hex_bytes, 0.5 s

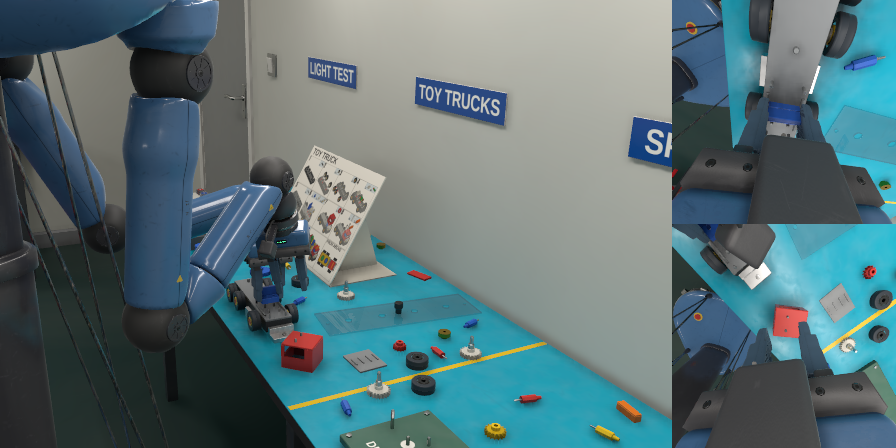R -78 507 1196, 13 97 20, 99 -13 -2, 36. L -139 598 1356, 0 100 0, 91 0 42, 37. Base. Camera 668, 0 31 95, 100 -1 0

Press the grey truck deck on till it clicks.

8008008008008008009E67FC808898800800800FEB800800800
